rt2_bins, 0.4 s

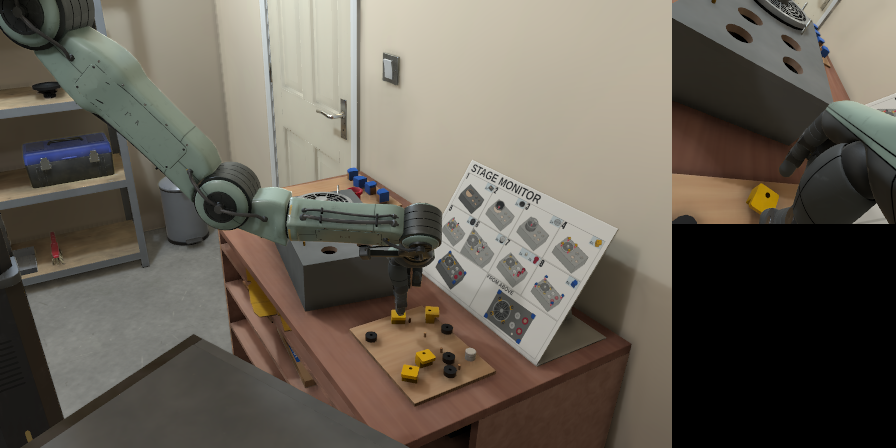R 593 -278 70, 0 0 -100, 57 82 0, 24, tips 19 26 149, 20 86 150, 8 52 89, -13 49 80. Base. Camera -69 -1046 747, 49 75 -45, 83 -56 -2

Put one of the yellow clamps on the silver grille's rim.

0 128 127 126 128 128 128 202 128 128 128 128 128 128 128 128 128 128 128 128 128 128 128
